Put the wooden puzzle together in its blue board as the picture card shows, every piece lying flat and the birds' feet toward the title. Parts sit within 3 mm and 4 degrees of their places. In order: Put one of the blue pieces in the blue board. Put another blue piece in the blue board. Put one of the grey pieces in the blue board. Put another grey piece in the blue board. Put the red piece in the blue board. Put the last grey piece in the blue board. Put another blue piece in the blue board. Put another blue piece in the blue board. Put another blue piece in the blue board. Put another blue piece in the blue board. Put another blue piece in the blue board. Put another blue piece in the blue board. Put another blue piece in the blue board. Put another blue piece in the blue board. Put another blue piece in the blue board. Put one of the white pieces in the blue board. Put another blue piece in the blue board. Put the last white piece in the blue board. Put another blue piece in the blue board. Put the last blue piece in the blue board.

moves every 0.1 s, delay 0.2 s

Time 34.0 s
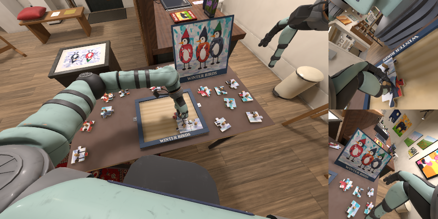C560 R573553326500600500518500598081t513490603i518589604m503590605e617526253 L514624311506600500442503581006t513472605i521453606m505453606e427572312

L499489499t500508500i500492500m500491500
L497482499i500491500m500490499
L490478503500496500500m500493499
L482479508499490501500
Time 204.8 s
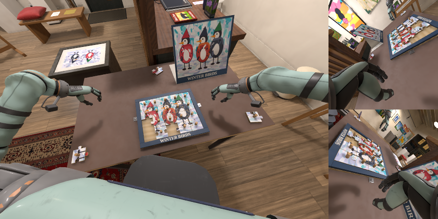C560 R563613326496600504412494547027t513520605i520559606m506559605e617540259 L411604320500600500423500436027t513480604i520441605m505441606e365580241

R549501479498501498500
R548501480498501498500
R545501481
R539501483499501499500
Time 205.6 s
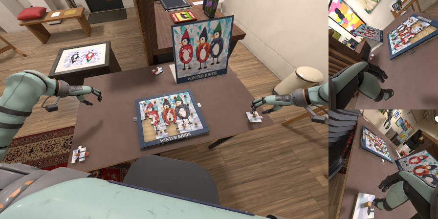C560 R604614310499600501413499550027t513520605i520559606m506559605e626538236 L411604321500600500423500436027t513480604i520441605m505441606e365580242

hold
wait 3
R497500500
hold
hold
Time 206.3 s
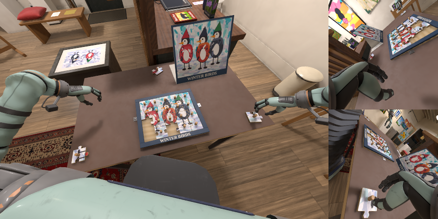C560 R606615309500600500413500549027t513520605i520559606m506559605e626539235 L411604321500600500423500436027t513480604i520441605m505441606e365580241

hold
R498514500e500509505
R498528501e499515511
R499526501e500520506
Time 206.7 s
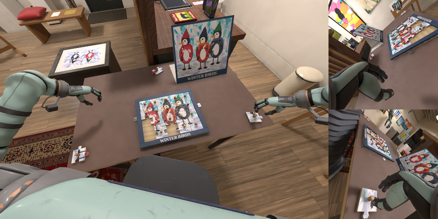C560 R606616309500600500413500550027t513520605i520559606m506559605e626539235 L411604321500600500423500436027t513480604i520441605m505441606e365580241

R498518499
R498510498
R498502499500501500500
hold
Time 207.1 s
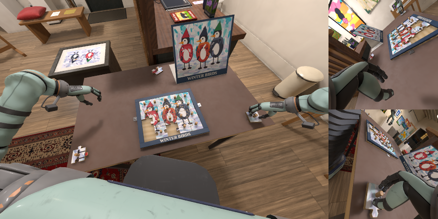C560 R606626309500600500413500549027t513520605i520559606m506559605e626544238 L411604320500600500423500436027t513480604i520441605m505441606e365580241

hold
Rt500504500i500496500m500498500
Rt500506500i500494500m500496500
Ri500494500
Rt500505500i500494500m500496501
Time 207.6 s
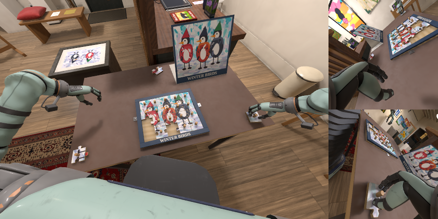C560 R606626309500600500413500550025t513520605i520558606m506558605e626544238 L411604320500600500423500436027t513480604i520441605m505441606e365580241

Rt500504500i500494499m500496500
Rt499504500i500493500m500495500
Rt499504500i500494500m500494500
Rt500505500i500494500m500495500
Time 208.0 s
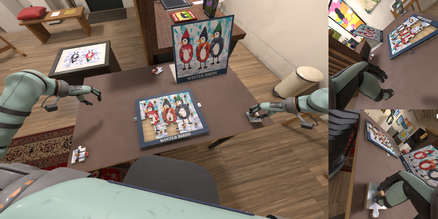C560 R606626309500600500413500550012t513527605i520550606m506553606e626544238 L411604320500600500423500436027t513480604i520441605m505441606e365580241

Rt500500499i500498499
Rt501505498i499497498
Rt501509497i499496498m499497498
Rt501511497m499496498
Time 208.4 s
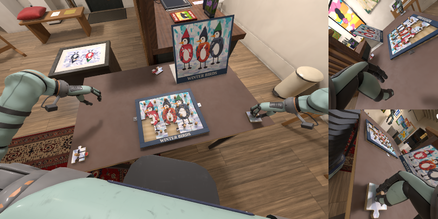C560 R606626309500600500413500550006t512529605i520545606m506549606e626544238 L411604320500600500423500436027t513480604i520441605m505441606e365580241

Ri499496499
Rm500495497
hold
hold
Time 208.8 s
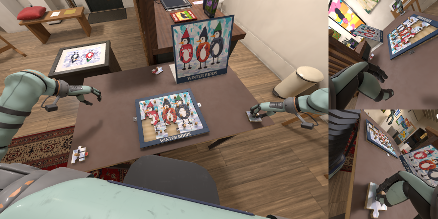C560 R606626309500600500413500550003t513531604i520543605m505549606e626544238 L411604320500600500423500436027t513480604i520441605m505441606e365580241

R498499499
R498497499
R497492499
R496487499
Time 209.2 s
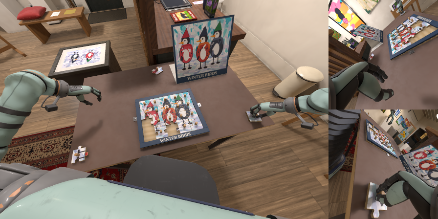C560 R606626309500600500413500550003t513531604i520543605m505549605e626544238 L411604320500600500423500436027t513480604i520441605m505441606e365580241

R489480498
R480475496500499499500
R466478493500498500500
R453486492499497500500
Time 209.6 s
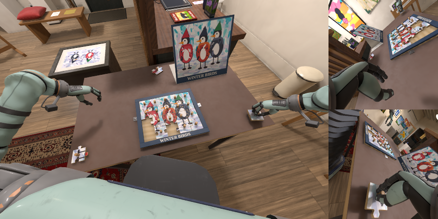C560 R605620309500600500414500550003t513531604i520543605m505549605e626541236 L411604320500600500423500436027t513480604i520441605m505441606e365580241

R446494491499497500500
R442499490500497500500
R440500490500497501500e498501511
R439500489499497501500
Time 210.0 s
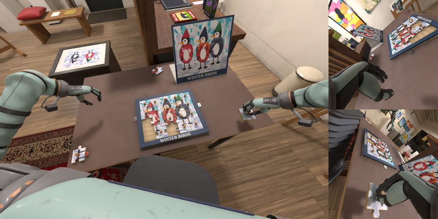C560 R587613306501600500412500547003t513531604i520543605m505549605e626537236 L411604321500600500423500436027t513480604i520441605m505441606e365580241

R439501489499497500500
R439501489500497500500
R440500489500497501500
R440501488499497501500
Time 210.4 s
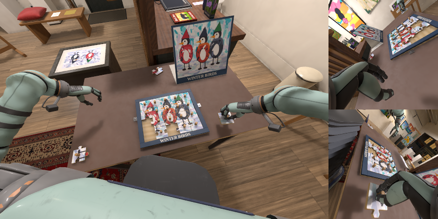C560 R561614302500600500410500543003t513531604i520543605m505549605e623539246 L411604321500600500423500436027t513480604i520441605m505441606e365580242

R440501488500498500500
R441501489500498500500
R441501489500497501500
R441500489500497501500
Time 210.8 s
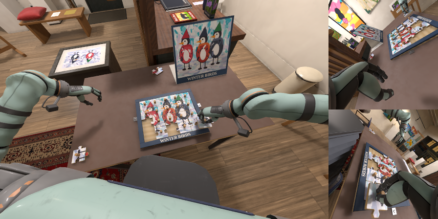C560 R536614297501600500408500539003t513531604i520543605m505549605e616544262 L411604321500600500423500436027t513480604i520441605m505441606e365580241

R441500489500497500500
R441501489500497500500
R442501489500498501500
R443500490500498501500
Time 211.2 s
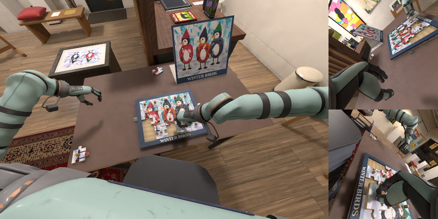C560 R510614293501600500406501535003t513531604i520543605m505549605e599553280 L411604321500600500423500436027t513480604i520441605m505441606e365580241

R446500491500497500500t499509497
R453501492500498500500
R466504493500499501500
R478508494500499501500
